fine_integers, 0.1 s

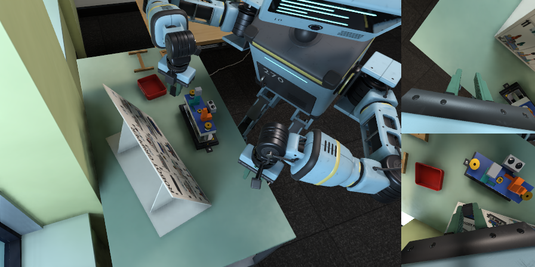R 459 -248 179, -4 -13 -99, -24 96 -11, 21. L 516 143 129, 0 0 -100, 13 -99 0, 29. Base. Camera 943 226 874, -48 -33 -81, -67 74 9
45913,-24759,17949,3755,-30604,1871,2135,51598,14287,12900,31308,1981,-81,2921,0,0,0

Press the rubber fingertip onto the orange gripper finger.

44728,-20711,18545,8430,-29159,1862,1126,51587,14274,12907,31299,1980,-66,2921,-17,8,-1
